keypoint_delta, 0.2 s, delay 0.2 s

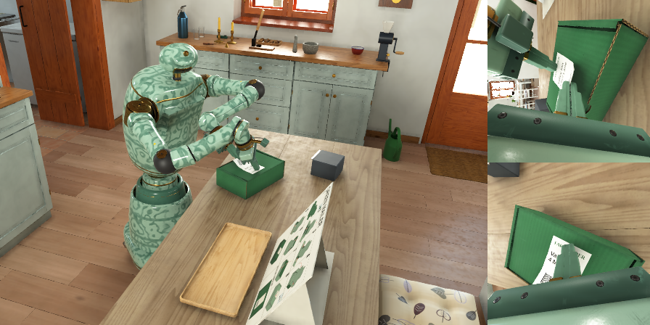R 82 797 1455, 38 90 23, -10 29 -95, 0. L 9 791 1523, 65 51 -57, -38 86 34, 0. Base. Camera 893, 2 47 88, 100 -4 0

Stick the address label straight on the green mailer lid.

R499504500500500500500500500 L501499500492515505505488494 B500500500
